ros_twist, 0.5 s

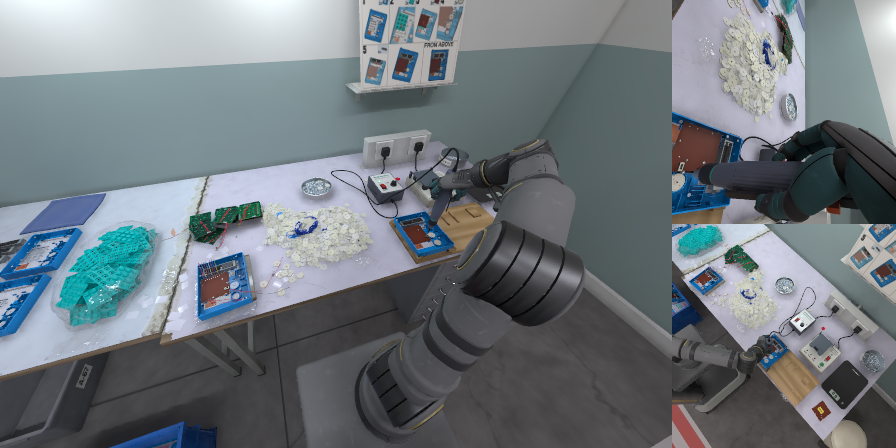R 404 -300 184, 36 -27 -89, 64 77 2, 32, tips 13 14 105, 20 59 105, 5 59 105. Base. Head -17 45. Camera 17 134 573, 68 -21 -71, -29 -96 0

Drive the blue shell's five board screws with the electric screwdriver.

twist: {linear: {x: 0.000, y: 0.001, z: -0.001}, angular: {x: 0.00, y: 0.00, z: 0.00}}
gripper: {position: 0.018}
thumb: {thumb_x: 0.000, thumb_y: 0.000, thumb_z: 0.000}
index: {index_x: 0.000, index_y: 0.000, index_z: 0.000}
middle: {middle_x: 0.000, middle_y: 0.000, middle_z: 0.000}
cmd_vel: {linear: {x: 0.000, y: 0.000}, angular: {z: 0.000}}
head: {pan: 0.00, tilt: 0.00}
